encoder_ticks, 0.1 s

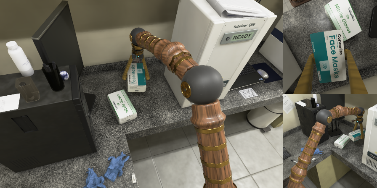R joints -5 39 73 0 68 18, 1023 94 981, 1 1 -100, 22 97 1, 135. Camera 180 362 1870, 60 -23 -77, -29 -96 6
1989,2487,2873,2053,2827,2253,135

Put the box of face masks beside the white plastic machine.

2016,2460,2922,2048,2807,2175,130
